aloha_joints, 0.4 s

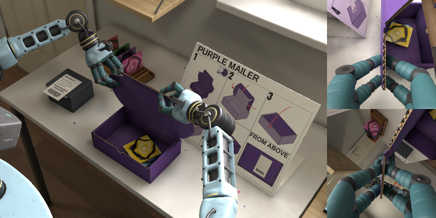R joints 116 55 -103 93 -24 45 -9, 554 -92 245, 28 89 -35, -77 -1 -64, 0, tips 19 -3 130, 19 9 131, -19 6 130, -19 -6 130. L joints 105 39 -92 66 -48 82 -151, 574 132 159, 1 -64 -77, -100 -1 0, 0, tips 19 8 130, 19 -5 130, -19 -5 130, -19 8 130. Torso joints 454. Base. Camera -134 -631 1061, 55 45 -70, 63 -78 0
[1.837, 0.677, -1.602, 1.144, -0.829, 1.429, -2.629, 0.00, 0.019, 0.008, 0.130, 0.019, -0.005, 0.130, -0.019, -0.005, 0.130, -0.019, 0.008, 0.130, 2.029, 0.966, -1.806, 1.617, -0.417, 0.792, -0.152, 0.00, 0.019, -0.003, 0.130, 0.019, 0.009, 0.131, -0.019, 0.006, 0.130, -0.019, -0.006, 0.130, 0.454, 0.000, 0.000, 0.000]

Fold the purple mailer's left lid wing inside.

[1.837, 0.673, -1.602, 1.135, -0.828, 1.432, -2.630, 0.00, 0.019, -0.017, 0.113, 0.019, 0.032, 0.100, -0.019, 0.032, 0.100, -0.019, -0.028, 0.102, 1.470, 1.172, -1.393, 1.932, -0.325, 0.381, -1.197, 0.00, 0.019, 0.022, 0.112, 0.019, -0.032, 0.099, -0.019, -0.029, 0.103, -0.019, 0.031, 0.099, 0.454, 0.000, 0.000, 0.000]
